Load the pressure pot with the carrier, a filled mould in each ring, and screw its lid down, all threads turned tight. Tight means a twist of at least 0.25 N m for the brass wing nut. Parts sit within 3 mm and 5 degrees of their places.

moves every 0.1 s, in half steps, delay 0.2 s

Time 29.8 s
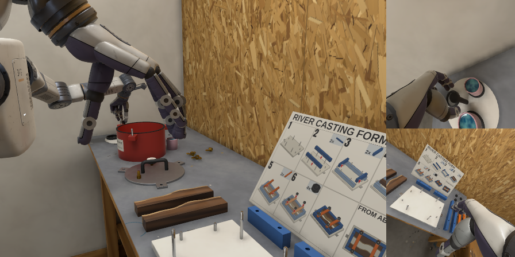C514 R478523353500600500596500530096t515488623i521606624m504606625r487607622l472604602e405530311 L405584652500600500563500422045t515484624i524424625m506423625r490460566l479461560e355541581

L500506500499500498500t500496500
Lt500496500
Lt500489500i500512500m500512500
Lt500488500
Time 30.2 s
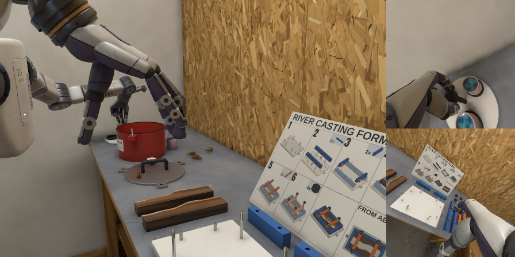C514 R478523353500600500596500530096t515488623i521606624m504606625r487607622l472604602e405530311 L405586652500600500563500422033t515479625i524430625m506430625r490460566l479461560e356542580

Lt500489500i500506500m500505500
Lt500491497i499504498m500504497l500500499
Lt502474490i497511495m500511494r500500498l500500497
Lt504462482i496519492m499519490r500500497l501500497
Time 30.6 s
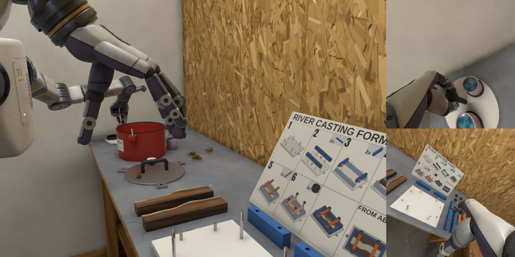C514 R477523353500600500596500530096t515488623i521606624m504606625r487607622l472604602e405530311 L405586652500600500563499422021t515473626i525437626m506436626r490460566l479461560e356542580

Lt505459479i496521491m499521489r500500497
Lt506459479i497522491m499522489r500500497l501499497
Lt506459478r500500497
L500498500r500500497
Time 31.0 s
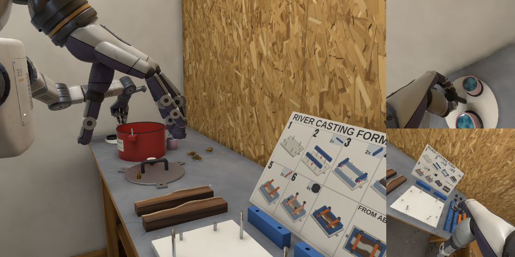C514 R478523353500600500596500530096t515488623i521606624m504606625r487607622l472604602e405530311 L405586652500600500563499422018t515470624i523438625m507436625r490460563l479461557e356543580

Li494520491r500500497l500500498
Lt503460480i493518492m494521490l500500498
Lt503462481i494518493m494520490r500499497l500499498
Lt504463482i495518493l500499498
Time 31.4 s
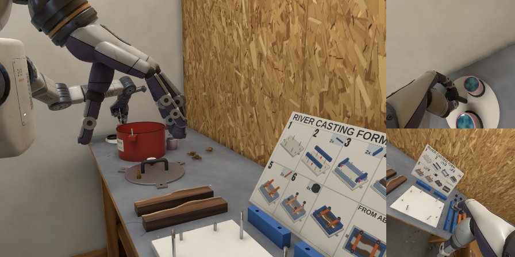C514 R478523353500600500596500530096t515488623i521606624m504606625r487607622l472604602e405530311 L405586652500600499563499422018t517471624i527439625m511436625r490460559l479460554e356543580

L500496500t505463483i496518493
Lt505464483m497520491r500499499l500499499
Ll500499499
hold
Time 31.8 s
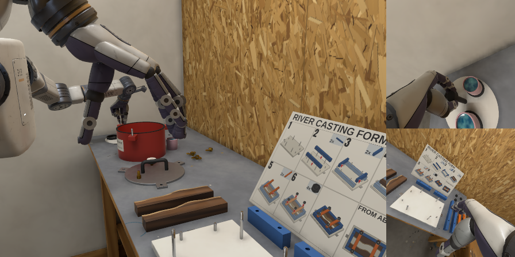C514 R478523353500600500596500530096t515488623i521606624m504606625r487607622l472604602e405530311 L405586652500600500563499422018t515471624i525438625m508436625r490459557l478459552e356543580

Lm499519491r499499499
hold
L502492499
L505488496
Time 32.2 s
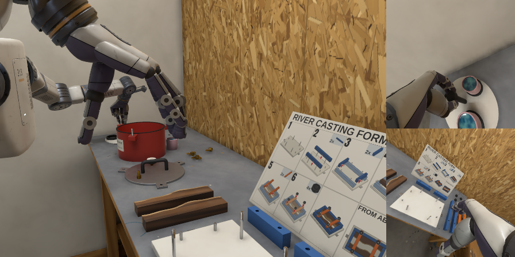C514 R478523353500600500596500530096t515488623i521606624m504606625r487607622l472604602e405530311 L405586652500600500563500422018t516471624i524438625m505436625r490458556l478458551e356542580

L516486491
L528488487
L534492487501500502500
L529500488
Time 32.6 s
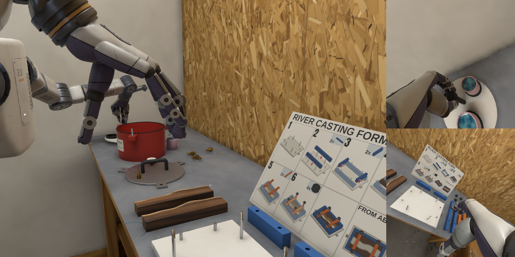C514 R477523353500600500596500530096t515488623i521606624m504606625r487607622l472604602e405530311 L407585651500600500563500422018t516470624i524438625m505437625r490458556l478458551e356542580

L518506493
L506510495t502472489i497514495m500514494
Lt501490497i499505498m500505498
Lt500501500i500499500m500499500
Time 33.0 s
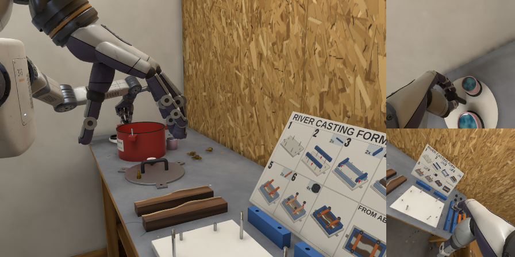C514 R478523353500600500596500530096t515488623i521606624m504606625r487607622l472604602e405530311 L412586649499600500563501422018t516470624i524438625m505437625r490458556l478458551e361544580

L500498500t500503500i500497500m500497500
Lt500504500i500495500m500495500
Lt499513500i500486500m500486500r500500503l501502503
Lt499511500i500488500m501489500r500501504l500501503
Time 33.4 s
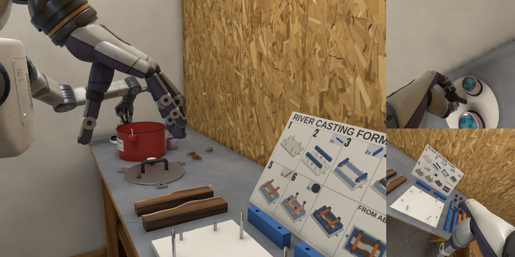C514 R478523353500600500596500530096t515488623i521606624m504606625r487607622l472604602e405530311 L412586649500600500563500422024t516474624i524435625m505434625r490458556l478458551e361544580

Lt499507500i499493500m501494500r500502507l501502505
Lt500501500r500500504l500501503
Lt500499500r500500504
Lr500500502l500500502
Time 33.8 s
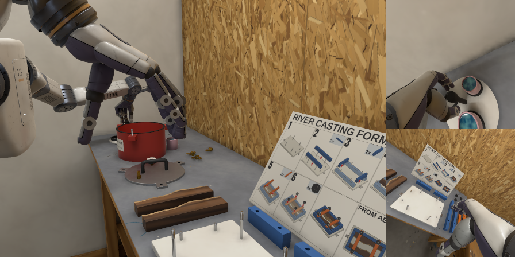C514 R478523353500600500596500530096t515488623i521606624m504606625r487607622l472604602e405530311 L412586649500600500563500422046t515484624i524424625m506423626r490459561l478460555e361544580

Lr500500502
Lr500500502
Ll501500502
Lr500501501
Lr500501501
Ll500501501
hold
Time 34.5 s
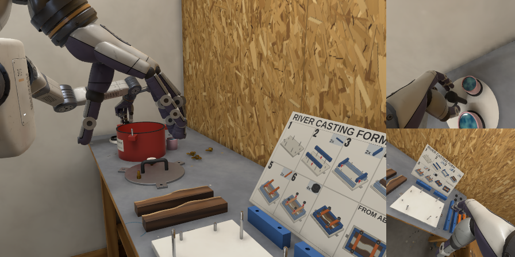C514 R478523353500600500596500530096t515488623i521606624m504606625r487607622l472604602e405530311 L412586649499600500563500422044t515483624i523424625m506423626r490460566l479461560e361544580

L500502500
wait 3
L500488500
L500474500
L500452500
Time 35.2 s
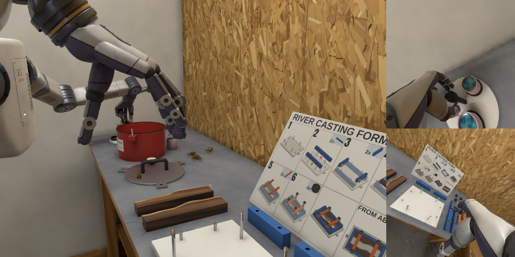C514 R478523353500600500596500530096t515488623i521606624m504606625r487607622l472604602e405530311 L412586649499600500563500422044t515483624i523424625m506423626r490460566l478461560e361544580

L500438500
L500440500
L500456500
L500478500
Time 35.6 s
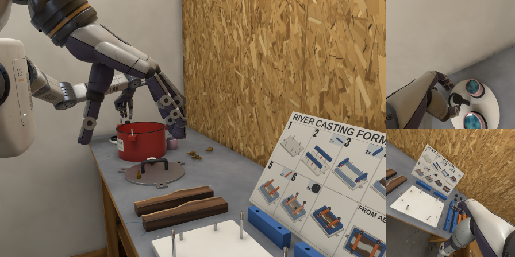C514 R478523353500600500596500530096t515488623i521606624m504606625r487607622l472604602e405530311 L412577649500600500563500422044t515483624i523424625m506423626r490460566l478461560e361542581

hold
L500500500
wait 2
B500500495
B500500481
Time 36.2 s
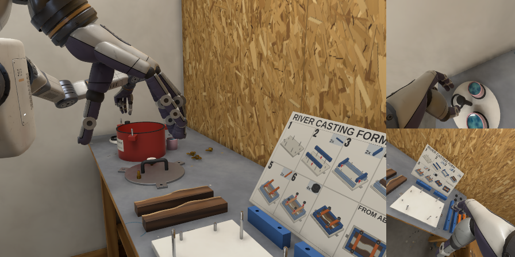C514 R478523353500600500596500530096t515488623i521606624m504606625r487607622l472604602e405530311 L412573649499600500563500422044t515483624i523424625m506423626r490460566l478461560e361540581

B500500463
B500500449
B500500447
B500500456
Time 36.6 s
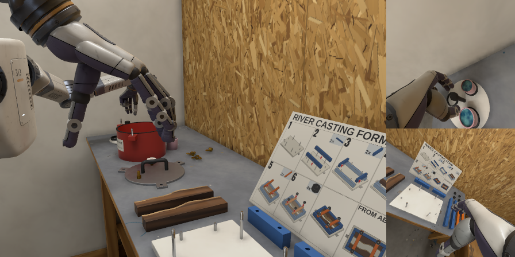C514 R473523347500600500597500525096t515488623i521606624m504606625r487607622l472604602e398530309 L423573647500600500559500419044t515483624i523424625m506423626r490460566l478461560e369540581

L498500501 B500500474
hold
hold
hold
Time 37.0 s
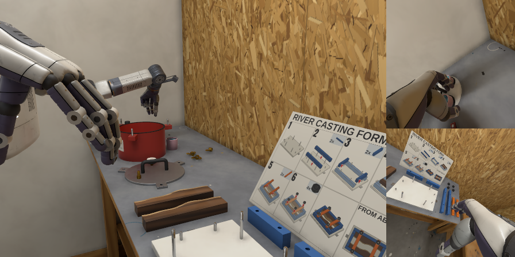C514 R460523333500600500599500512096t515488623i521606624m504606625r487607622l472604602e381531306 L448572636499600500548501412044t515483624i523424625m506423626r490460566l478461560e386540579

hold
hold
hold
hold
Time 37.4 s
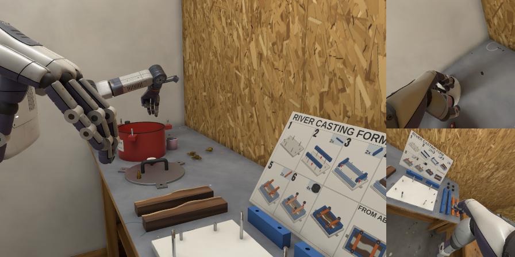C514 R460523334500600500599500512096t515488623i521606624m504606625r487607622l472604602e381530306 L448573637499600500548500412044t515483624i523424625m506423626r490460566l478461560e386540579

L512500492495508504500t500506500i500494500m500494500
L527500479492516509500t500511500i500489500m500489500
L552500463486530517500
L573502450484544524500
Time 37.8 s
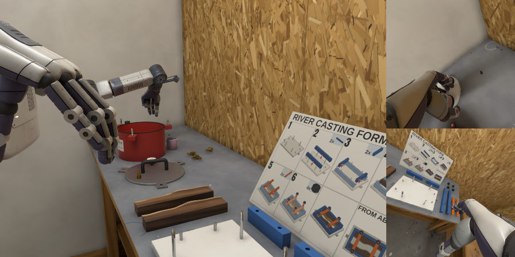C514 R460523334500600500599500512096t515488623i521606624m504606625r487607622l472604602e381530306 L449573636498600499545500411050t515486624i523421626m506420626r490460566l478461560e387540579

L591502440482552531500
L597502435485556534500
L601500434486558536500
L600502432490558538500
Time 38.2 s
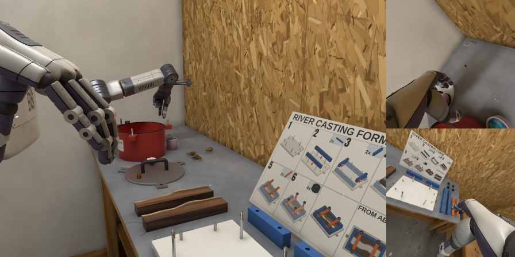C514 R460523333500600500599500512096t515488623i521606624m504606625r487607622l472604602e381530306 L462573626479597491519495402066t515494624i523413625m506413626r490460566l478461560e399540575

L599504434493558538500
L591510437496554535500
L573530447499546527500
L550554460501534520500
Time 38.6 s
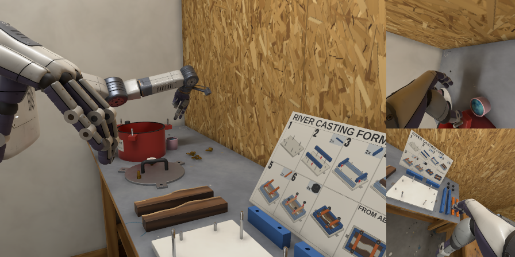C514 R460523333500600500599500512096t515488623i521606624m504606625r487607622l472604602e381530306 L481573613453588498482488402066t515494624i523413625m506413626r490460566l478461560e418537566

L512574474502518511500
L481578484
L464560489
L465538490
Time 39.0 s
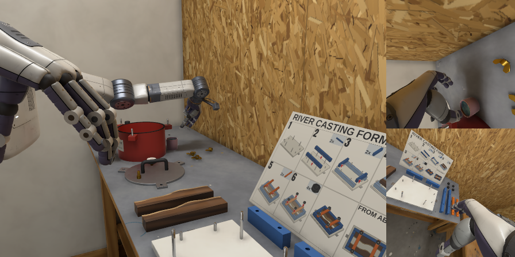C514 R460523333500600500599500512096t515488623i521606624m504606625r487607622l472604602e381530306 L488583606443581509465485408066t515494624i523413625m506413626r490460566l478461560e428538557

L478516493
hold
hold
hold
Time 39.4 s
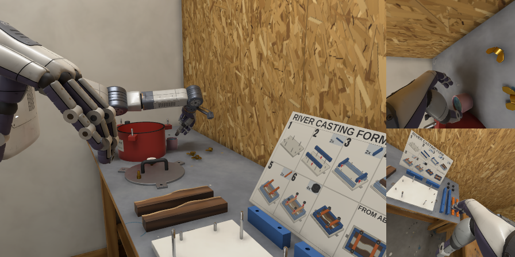C514 R460523333500600500599500512096t515488623i521606624m504606625r487607622l472604602e381530306 L482590605443582509465486407066t515494624i523413625m506413626r490460566l478461560e420545560

hold
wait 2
L497502500
L493508501
L484516503
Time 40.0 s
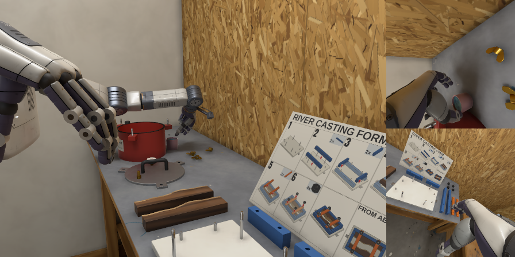C514 R460523333500600500599500512096t515488623i521606624m504606625r487607622l472604602e381530306 L482590605443582509465485407066t515494624i523413625m506413626r490460566l478461560e420545560

L477522504498502501500
L471528504
L470528505e467510517
L470530505
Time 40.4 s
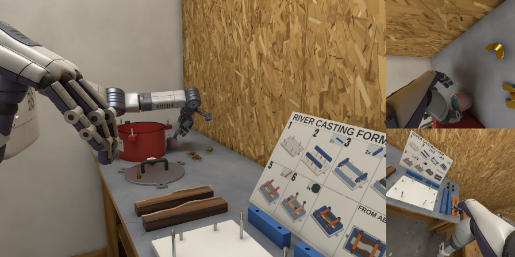C514 R460523333500600500599500512096t515488623i521606624m504606625r487607622l472604602e381530306 L480593605443582509465485408066t515494624i523413625m506413626r490460566l478461560e417547562

L473526505t500494500i500505500m500505500
L480520504
L487512503i500505500m500505500
L493506501t500496500i500501500r500500499
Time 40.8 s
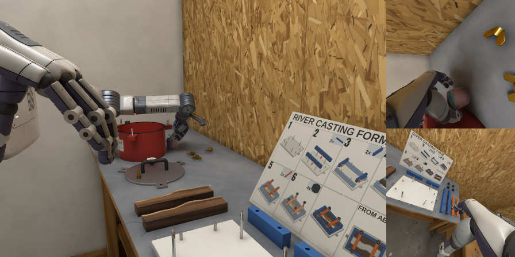C514 R460523333500600500599500512096t515488623i521606624m504606625r487607622l472604602e381530306 L474598606443581509464485408064t515493624i523414625m506413626r490460566l478461560e411549564

Lt499500500r501500500
Lt499500500i500501500r501500500
Li500501500r500500501
Lt500495500i500505500m500505500r499500500
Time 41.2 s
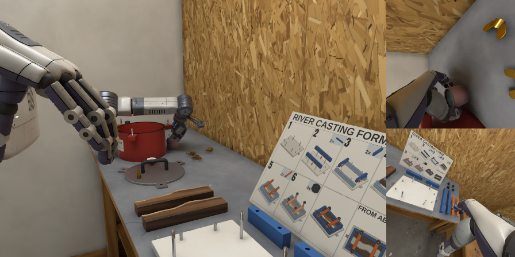C514 R460523333500600500599500512096t515488623i521606624m504606625r487607622l472604602e381530306 L472600606443582509464485408054t515488624i523418625m506418626r490460566l478461560e409550565

hold
Li500505500m500506500
Lt501500500i500501500m500501500
Lt501494500i500502500m500502499r500500499l501499499
Lt501488498i500505499m500504498r500500497l501500497
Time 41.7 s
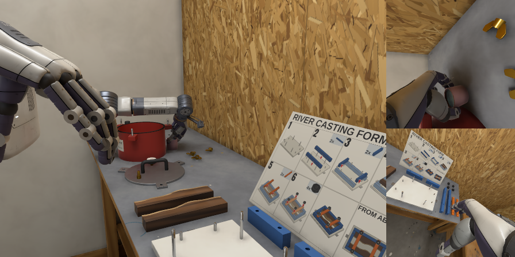C514 R460523333500600500599500512096t515488623i521606624m504606625r487607622l472604602e381530306 L472600606443582509464485408050t515487624i524422626m506423626r490460566l478461560e409550565

Lt501484498i500507499m500506498l501500497
Lm500507499r500500497l501500497
Lt500485498i499508499m500508499r500500497l501499497
hold
Li499508499r500500497l500500498
